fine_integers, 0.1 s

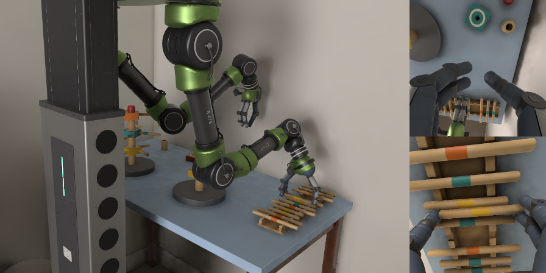R 517 -344 39, 0 0 -100, -5 100 0, 100, tips 0 -58 146, 12 61 147, -12 58 147. L 584 -49 242, -12 0 -99, 99 -2 -12, 16, tips 0 17 145, 12 -16 147, -12 -16 147. Base. Camera -634 -940 582, 71 65 -26, 69 -73 4
51734,-34351,3941,823,-31397,18,10027,0,-5808,14604,1152,6086,14711,-1151,5772,14747,58363,-4872,24156,-21794,-21365,1339,1600,0,1718,14550,1151,-1573,14666,-1152,-1610,14686,0,0,0

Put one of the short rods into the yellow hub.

51764,-34302,4240,824,-31395,10,8465,0,-5345,14707,1152,5464,14805,-1151,5521,14828,58345,-4871,24163,-21793,-21363,1340,1562,0,1717,14601,1151,-1621,14643,-1152,-1602,14691,27,-25,-1
